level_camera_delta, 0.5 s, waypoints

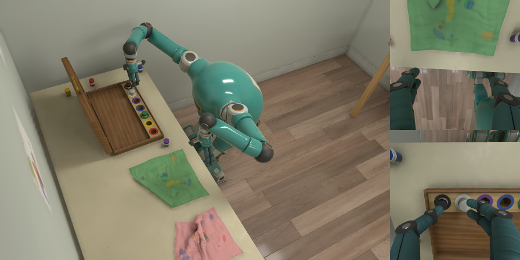R -253 1452 1509, 0 100 1, 51 1 -86, 43, tips 0 -31 146, 12 30 147, -12 30 147. L 143 1412 999, 0 100 0, -47 0 88, 126, tips 0 75 145, 12 -74 147, -12 -74 147. Base. Camera 1554, 6 78 62, 100 -8 0

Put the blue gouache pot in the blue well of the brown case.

R521507693500500500502t500499500i500501500m500500500 L500500500 B500500500
